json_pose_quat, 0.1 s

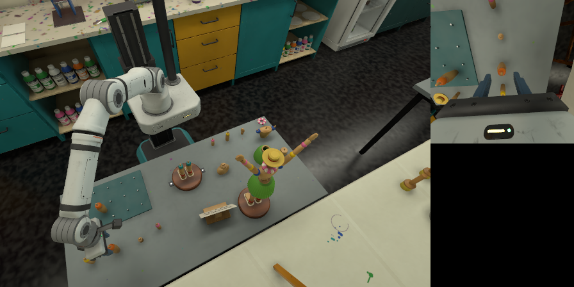R 610 -410 843, 0 1 -100, 100 -7 -1, 50. Base. Camera 924 -171 1662, -49 30 -82, 51 86 1
{"arm": {"position": [0.610, -0.410, 0.843], "rotation": [0.007, -0.732, -0.681, -0.003], "gripper": 0.050}, "base": [0.000, 0.000, 0.000]}

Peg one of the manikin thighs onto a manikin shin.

{"arm": {"position": [0.613, -0.416, 0.842], "rotation": [0.003, -0.732, -0.681, -0.002]}}
